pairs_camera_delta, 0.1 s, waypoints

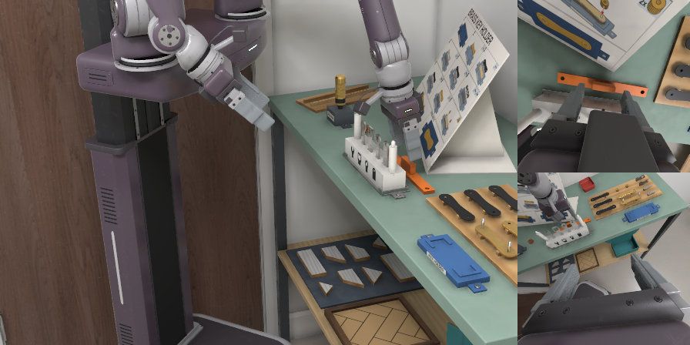R 6 -111 1427, 73 58 36, 8 45 -89, 94. L 315 -55 1666, 25 84 48, 25 42 -87, 68. Base. Camera 737, -4 -90 -43

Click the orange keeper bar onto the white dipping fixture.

R: position x=-1 y=+0 z=-1 rotation rx=+0.3 ry=+0.4 rz=-0.1 | L: position x=+1 y=+7 z=+4 rotation rx=+0.1 ry=+0.1 rz=-0.6 grip=+1 | base forward=+0 left=+0 turn_left=+0.0
